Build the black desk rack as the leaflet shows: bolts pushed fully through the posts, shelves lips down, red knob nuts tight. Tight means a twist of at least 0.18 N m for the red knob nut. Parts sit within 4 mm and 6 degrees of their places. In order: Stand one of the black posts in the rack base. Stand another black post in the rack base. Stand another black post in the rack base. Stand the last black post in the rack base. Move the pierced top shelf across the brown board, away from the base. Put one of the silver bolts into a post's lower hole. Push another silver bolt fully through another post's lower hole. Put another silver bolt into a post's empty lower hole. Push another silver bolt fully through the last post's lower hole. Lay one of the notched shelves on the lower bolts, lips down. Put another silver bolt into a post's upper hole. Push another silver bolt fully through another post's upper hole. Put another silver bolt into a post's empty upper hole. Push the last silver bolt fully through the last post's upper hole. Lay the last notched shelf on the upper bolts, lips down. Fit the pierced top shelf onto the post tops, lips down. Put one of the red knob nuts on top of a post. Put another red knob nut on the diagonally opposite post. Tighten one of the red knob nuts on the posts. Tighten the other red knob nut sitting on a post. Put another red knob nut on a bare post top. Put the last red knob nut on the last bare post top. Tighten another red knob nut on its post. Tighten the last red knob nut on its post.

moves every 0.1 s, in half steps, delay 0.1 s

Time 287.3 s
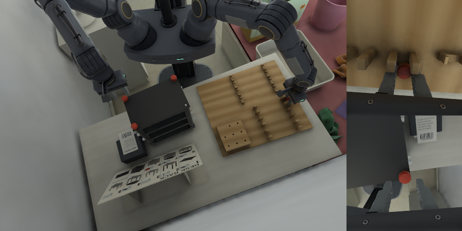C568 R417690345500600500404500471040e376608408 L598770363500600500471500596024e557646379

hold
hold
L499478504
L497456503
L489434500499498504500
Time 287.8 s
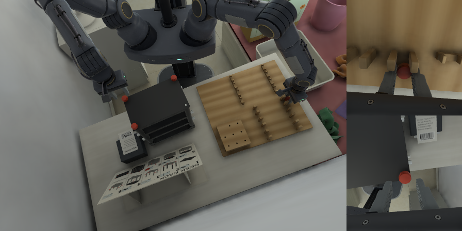C568 R417690345500600500404500471040e376608408 L598767363500600500471500596024e556645379

L478420496497496508500
L460408492495494513500
L441404487494492517500
L421408484495490519500
L407412481497490520500
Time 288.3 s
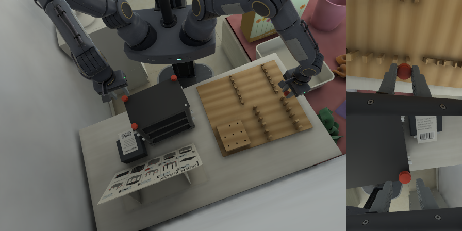C568 R417690345500600500404500471040e376608408 L588745360490599496466500594024e550629386

L396418477498490518500
L393426478500490517500
L391432477503492514500
L391436477505492510500
L387438476505492508500
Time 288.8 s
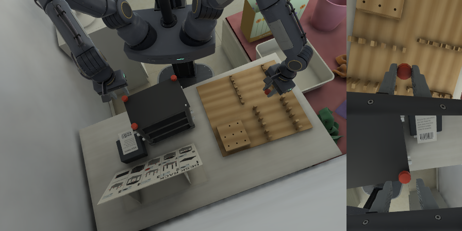C568 R417690345500600500404500471040e376608408 L561725354477597495458495591024e537614396

L389440478505492504500
L389442478506492502500
L389442476506490500500
L387444476508490496500e446478521
L386446475507490492500
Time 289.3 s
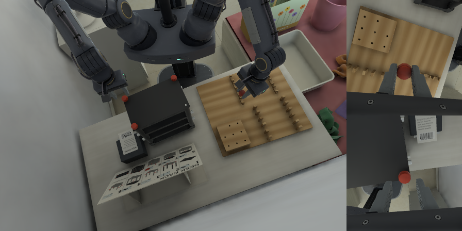C568 R417690345500600500404500471040e376608408 L532710347475597498451489587024e525605405

L387450476506490489500
L389452476506488489500
L387454476505488487500
L389456476502488484500
L387456476501488481500
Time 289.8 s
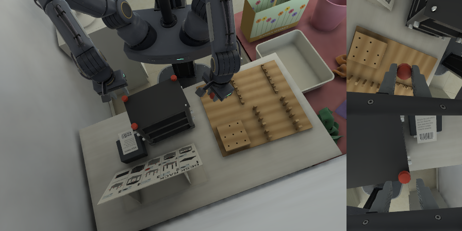C568 R417690345500600500404500471040e376608408 L503698341486599501442491581024e510601408

L395460478500486483500
L413466483499488485500
L433474486498492489500
L464486493498496493500
L487494500
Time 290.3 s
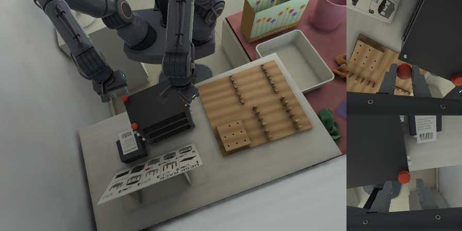C568 R416690345500600500404500471040e376608408 L480689335500600500434500575024e492602408

hold
hold
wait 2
L504500501
hold
hold
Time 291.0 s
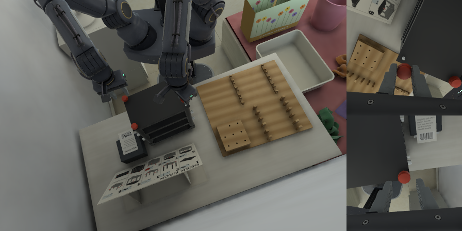C568 R416690345500600500404500471040e376608408 L480689335500600500434500575024e490603408

hold
R501512503 L499520502
R500528504500500500494 L500538500
R499538504 L500544500
R499538502 L500534500
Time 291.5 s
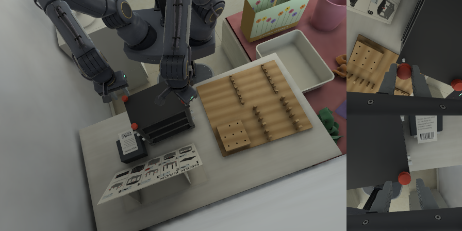C568 R417693345500600500404500471040e376609407 L480693335500600500434500575024e490603407

R501532503 L499526502
R501526503 L500518504
R501514503 L501512503
L501508503
L501504503
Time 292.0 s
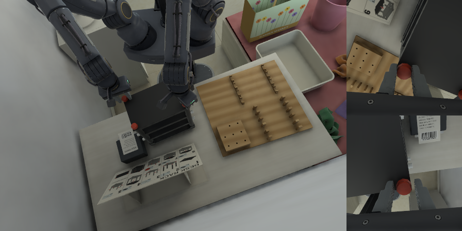C568 R416701345500600500404500471034e376610405 L480700335500600500434500575024e488605404

hold
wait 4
R504498501
hold
hold
R499498502
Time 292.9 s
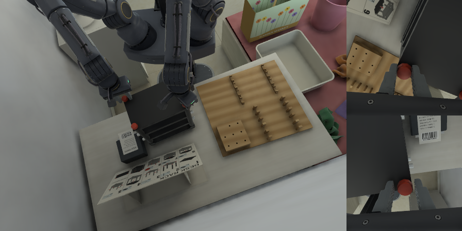C568 R417701345500600500404500471034e376610404 L480700335500600500434500575023e488605404

R499498502500500500483 L499500502500498500504
hold
hold
hold
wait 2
R501500503500508500500 L501500503499510502500
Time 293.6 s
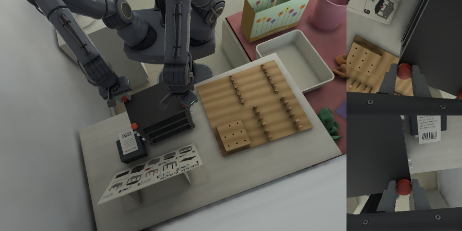C568 R417700345500600500404500471025e376610404 L480700335500600500433500574024e488605404

R501500503500550500500 L501502503499550502500
R501500503500596500500 L501502503500596500500
R501500503499620502500 L501502503500620500500
R501500503499626502500 L501502503500628500500
R501500503500626500500 L501502503500626500500
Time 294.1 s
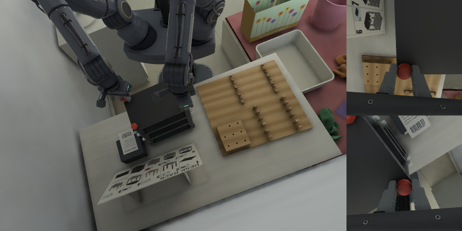C568 R417700345500600500404500526025e378609405 L480700335500600500483500598024e494604403

R501502503500624500500 L501502503500624500500
R501502503500626500500 L501502503500628500500
R501502503500624500500 L501502503500626500500
R501502503500624500500 L501502503500624500500
R501502503500626500500 L501502503500628500500
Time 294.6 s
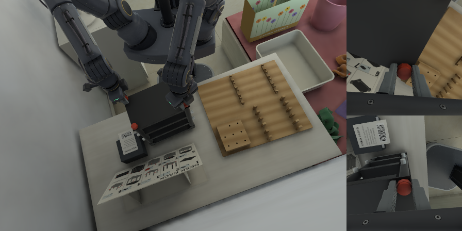C568 R417700345500600500482500598025e384606407 L480700335500600500581500558024e504605400

R501502503500624500500 L501502503500626500500
R501502503500626500500 L501502503500626500500
R501502503500628500500 L503502503500628500500
R501502503500624500500 L503502503500626500500
R499502502500624500500 L504502501500626500500
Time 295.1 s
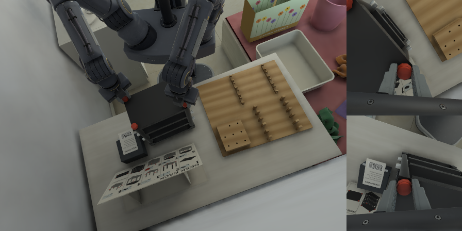C568 R417701345500600500581500558025e389604409 L480700335500600500588500452024e512606397

R499502502500624500500 L502500501500626500500
R499502502500624500500 L502500501500626500500
R501502503500628500500 L502500501500628500500
R501502503500626500500 L502500501500626500500
R501502503500624500500 L502500501500624500500
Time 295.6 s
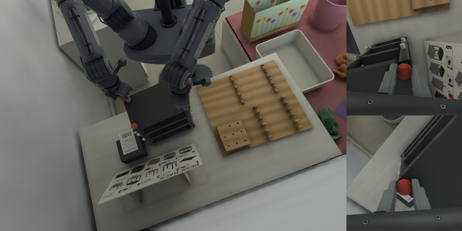C568 R417701345500600500587500451025e395602410 L480700335500600500493500400024e519609394

R499502502500624500500 L500500500500624500500
R499502502500626500500 L500500500500626500500
R499500502500626500500 L500500500499624502500
R501500503500624500510 L499500502499624502510
R501500503500626500508 L499500502498626499500
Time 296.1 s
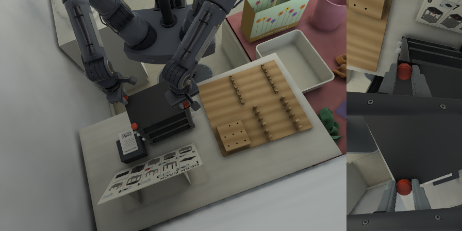C568 R417701345500600500496500400025e402601411 L480700335500600501408500461024e525612391

R501500503500610500500 L499500502498612499500e514510490
R501500503500528500500 L499500502500528500500
R499500502500434500500 L499498504499434502500
R497500503500386500500 L499498504499386502500
R499498504500376500500 L499498504500376500500
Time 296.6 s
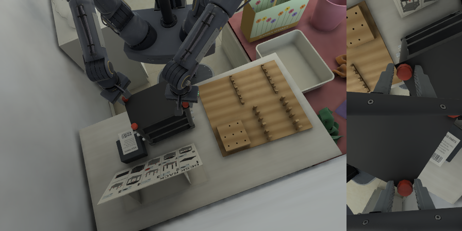C568 R417701345500600500452500412033e406601411 L480701335500600500400500506034e527613390

R501498503500376500500 L501500503500374500500
R499500502500372500500 L499498502500372500500
R499500502500372500500 L501498503500372500500
R499498502501374498500 L499498502500376500500
R501498503501376498500 L499500502500376500500
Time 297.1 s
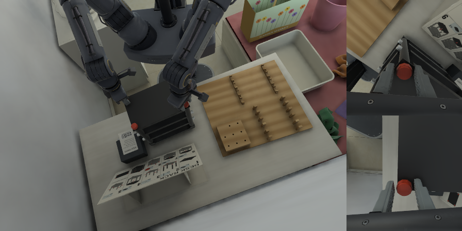C568 R417701345499600500558500419033e397602410 L480701335500600500451500413034e522610393

R499498502500374500500 L499500502500374500500
R499500502500372500500 L501498503500372500500
R499500502500376500500 L501498503500376500500
R501498503500376500500 L499498502500374500500
R501498503500376500500 L499500502500376500500
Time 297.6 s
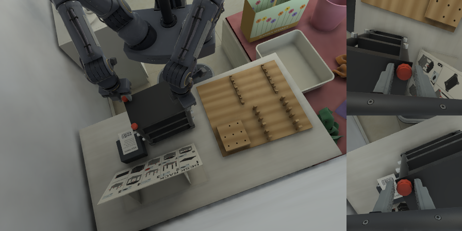C568 R417701345500600500598500518033e391604408 L480701335500600500558500419034e515607396

R501498503500376500500 L501498503500376500500
R499500502500374500500 L501498503502374501500
R499500502500374500500 L499498502500374500500
R501500503500374500500 L499500502500374500500
R501498503500376500500 L499500504500376500500e460496511
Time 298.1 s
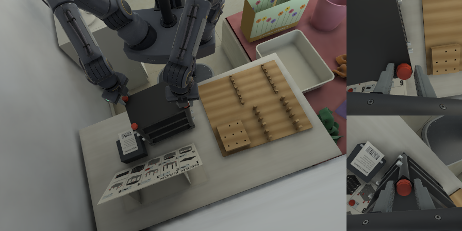C568 R417701345500600500527500596033e385606407 L480701335500600500599500517034e508605399

R501498503500374500500 L501500503500374500500
R499498502500374500500 L501498503500374500500
R499500502500374500500 L501498503500374500500
R501500503500376500500 L501498503500376500500
R501500503500374500484 L501500503500374500484
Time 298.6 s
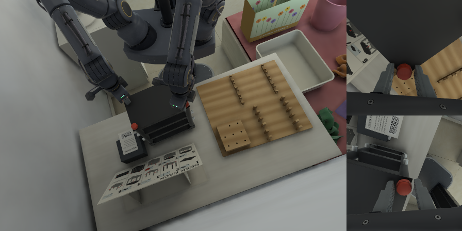C568 R417701345500600500425500566033e380608406 L480701335500600500528500596034e498604402

R499498502501376498500 L501498503500376500500
R501498503501380498500 L501500503500382500500
R500498500500424500500 L499498502500426500500
R501498503500470500500 L499500502500472500500
hold
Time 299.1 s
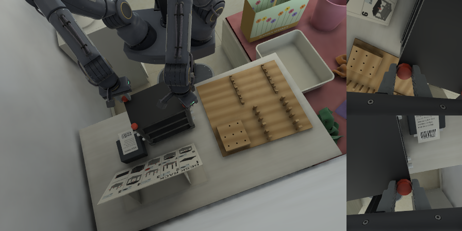C568 R417701345500600500404500474025e375611404 L480701335500600500435499576025e489605404

L499500502500500500492
hold
hold
R501498503500550500500 L501500503500550500500
R501498503500600500500 L501500503500600500500
R501498503500624500500 L501500503500624500500
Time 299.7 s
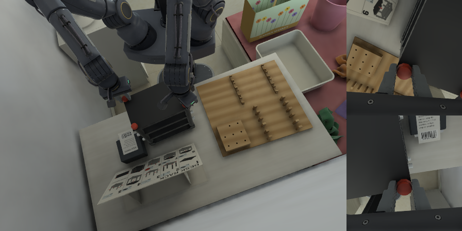C568 R417701345500600500402500483025e375611404 L480701335500600500443500582025e490605404

R501498503499626502500 L501500503500626500500
R501498503499626502500 L501500503500626500500
R501498503500628500500 L501500503499626502500
R501498503500626500500 L501500503499624502500
R501498503500624500500 L501500503500624500500
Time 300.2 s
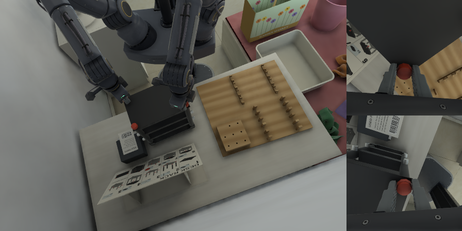C568 R417701345500600500442500581025e381608406 L480701335500600500549500587025e501604401

R499498502500624500500 L501500503500624500500
R499498502500628500500 L501500503500628500500
R499498502500628500500 L501500503500628500500
R501498503500628500500 L501500503500628500500
R501498503500626500500 L501498503499626502500
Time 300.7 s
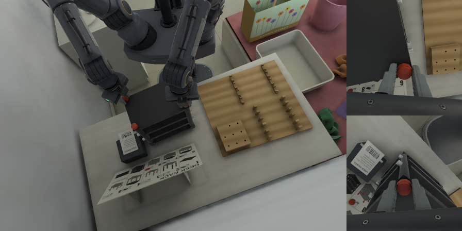C568 R417701345500600500547500588025e386605408 L480701335500600500600500494025e509606398

R501498503502624501500 L501498503499622502500
R501498503502626501500 L501498503500626500500
R501498503500624500500 L499498502500624500500
R501498503500624500500 L499498502500626500500
R501498503500624500500 L499498502500624500500
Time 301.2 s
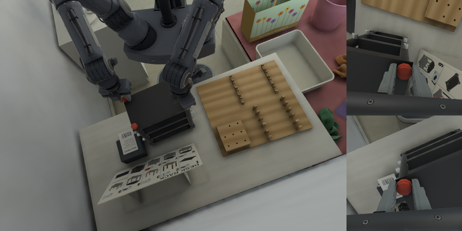C568 R417701345500600500600500494025e392603409 L480701335500600500537500407025e517608395

R501498503500626500500 L499498502500624500500
R501498503500626500500 L499498502500626500500
R501498503500626500500 L499498502500628500500
R501498503500626500500 L499498502500628500500
R501498503500626500500 L499498502499624502500
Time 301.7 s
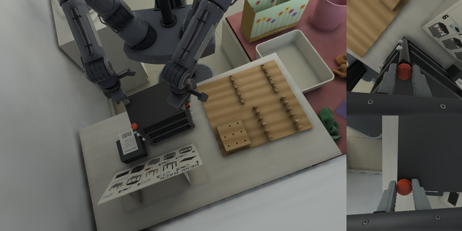C568 R417701345500600500539500408025e398602410 L480701335500600500433500426025e523611393

R501498503500628500510 L499498502499626502510
R501498503500626500508 L499498502500626500508
R501498503500606500500 L499498502500608500500
R499498502500524500500 L499498502500524500500
R499498502500436500500 L501498503500434500500
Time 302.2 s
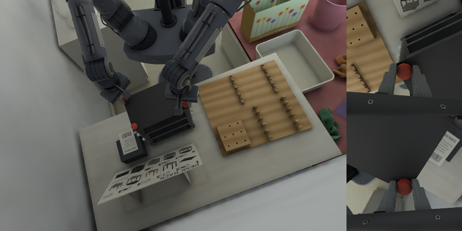C568 R417701345500600500437500422030e406601411 L480701335500600500403500525030e529615390

R497498503500386500500 L499498502500384500500
R497498503500376500500 L499498502500378500500
R499498502500374500500 L499500502500374500500
R501500503500374500500 L499500502500374500500
R499498502500374500500 L501500503500374500500e470484512
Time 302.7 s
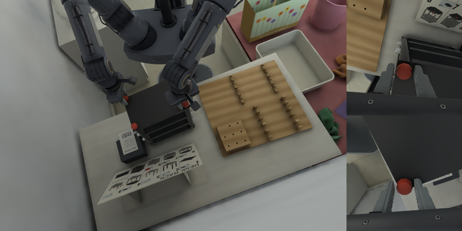C568 R417701345500600500517500401033e399602411 L480701335500600500418500443033e524612392

R499498502500374500500 L501498503500376500500
R499498502500374500500 L499498502500374500500
R501500503500374500500 L499498502500374500500
R501500503500374500500 L501498503501374498500
R499498502500374500500 L501498503501372498500
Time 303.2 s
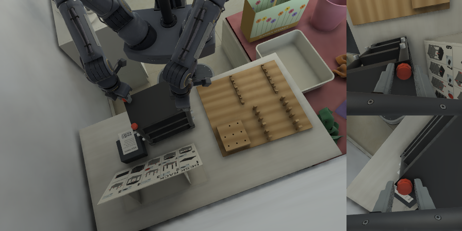C568 R417701345500600500596500472033e392603409 L480701335499600500516500401033e518608395

R499498502500374500500 L499498502500372500500
R499498502500376500500 L499498502500376500500
R501500503500374500500 L501500503500374500500
R501500503500374500500 L501500503500376500500
R501498503500374500500 L501498503500374500500
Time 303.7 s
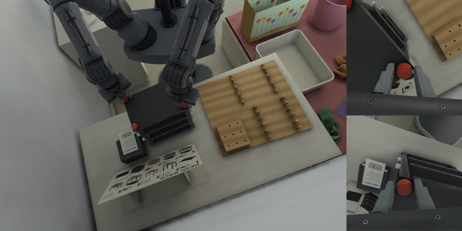C568 R417701345500600500567500575033e387605408 L480701335500600500596500472033e511606398

R499498502500376500500 L501498503500376500500
R499498502498374499500 L499498502500374500500
R499500502498372499500 L499500502500374500500
R501498503500374500500 L499500502500376500500
R501500503500376500500 L501498503500376500500
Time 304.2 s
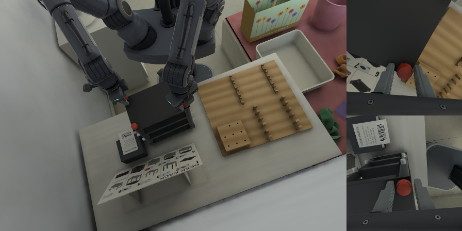C568 R417701345500600500460500592033e381607406 L480701335500600500566500575033e503604400

R501498503500374500500 L501498503500374500500
R501500503500374500484 L501498503501374498484
R501498503500374500500 L501500503500374500500
R501498503500382500500 L501500503500380500500
R499498502498424499500 L501498503500424500500
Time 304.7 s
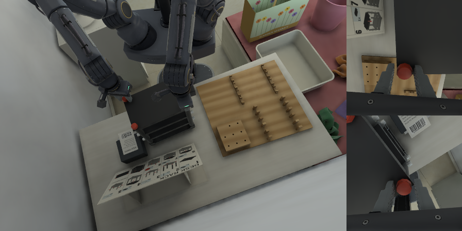C568 R417701345500600501401500516033e376610404 L480701335500600500473500596033e493604403

hold
hold
R502500501500500500500
L501498503500500500500
hold
hold
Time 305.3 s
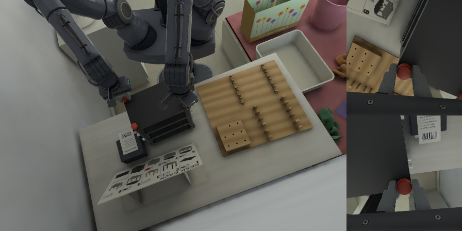C568 R417701345500600500404500471025e374611404 L480701335500600500433500575025e489605404

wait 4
R501500503500550500500 L501498503500550500500
R501500503500600500500 L501498503500600500500
R501500503500624500500 L501498503500624500500
R501500503500626500500 L501496503500624500500
R501500503500626500500 L501496503500626500500
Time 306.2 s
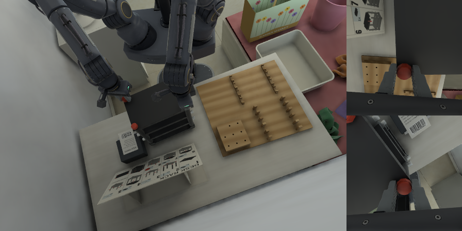C568 R417701345500600500403500526025e377609405 L480701335500600500483500599025e495604402

R501500503500626500500 L501496503500626500500
R499498502500626500500 L501496503500626500500
R499498502500624500500 L501496503500624500500
R499498502500628500500 L499496502500626500500
R499498502500628500500 L499496502500626500500
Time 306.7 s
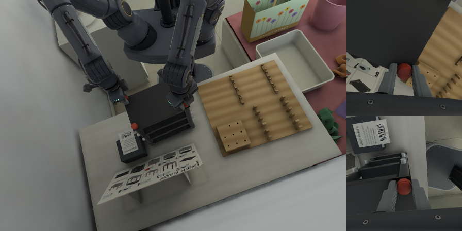C568 R417701345500600500482500598025e382607406 L480701335500600500581500558025e505605400

R499498504500624500500 L499496502499626502500
R500498504500624500500 L499496502499624502500
R500498504500624500500 L499496502500624500500
R500498504500626500500 L499496502500626500500
R500498504500628500500 L499496502500628500500
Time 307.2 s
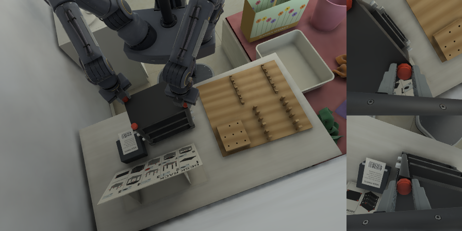C568 R417701345500600500581500559025e388604408 L480701335500600500588500452025e513606397

R500498504500626500500 L499496502499626502500e520508492
R500498504500626500500 L499496502499626502500
R500498504500624500500 L499496502500624500500
R502498505500624500500e533494504 L499496502500624500500
R502498505500624500500 L499496502500624500500
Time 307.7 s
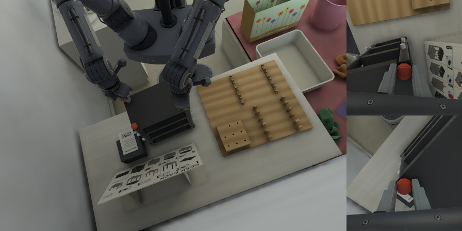C568 R417701345500600500588500452025e393603409 L480701335500600500494500400025e519609395

R502498505500624500500 L499496502500624500500
R503498503500626500500 L499496502500626500500
R503498503500624500500 L499496502499624502500
R501498503500626500510 L499496502499626502510
R501498503500626500508 L499496502500628500508
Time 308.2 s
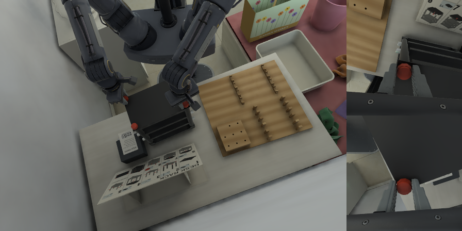C568 R417701345500600500495500400025e401601411 L480701335500600500408500461025e525612392

R501498503500608500500 L499496502500610500500
R501498503500526500500 L499496502499526502500
R501498503500434500500 L501496503500434500500
R497500501500386500500 L500498504500386500500
R497500501500374500500 L499500504500372500500
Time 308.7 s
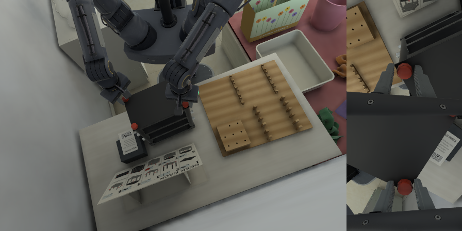C568 R417701345500600500451500413033e405601411 L480700335500600500400500507033e528613391

R499498502500376500500 L499500502500376500500
R501498503500372500500 L499500502500374500500
R499498502501372498500 L499498502500374500500
R499498504501374498500 L500498504500372500500
R499498502500376500500 L501498503500374500500
